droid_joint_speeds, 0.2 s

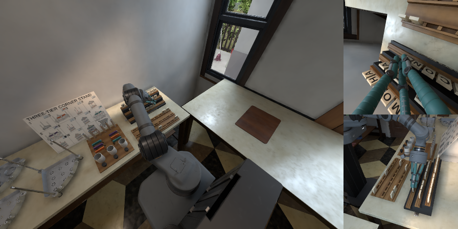R joints -13 27 75 48 -65 67 -66, 697 -266 82, -1 -62 -78, -87 39 -30, 10. Torso joints 770. Base. Camera -1 118 821, 49 -42 -76, -65 -76 0

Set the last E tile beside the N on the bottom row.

[0.00, 0.01, 0.02, -0.01, -0.04, -0.01, 0.03, 0.94, 0.000, 0.000, 0.000, 0.00]
